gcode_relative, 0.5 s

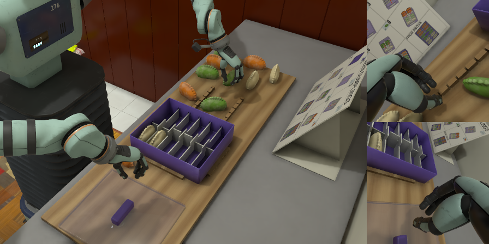R 518 -181 128, 0 0 -100, 62 78 0, 15, tips 13 26 105, 18 53 106, 3 53 105. L 536 319 107, -1 -1 -100, -100 1 1, 14, tips 13 -26 105, 18 -52 105, 3 -53 105. Base. Camera 928 -603 842, -38 62 -68, 85 53 1

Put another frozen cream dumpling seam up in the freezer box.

T1 G91 G1 X0.0 Y0.3 Z0.1 A0.0 B0.0 C0.0 S14.7
T2 G91 G1 X25.9 Y107.4 Z-3.5 A0.2 B-0.1 C0.5 S14.0
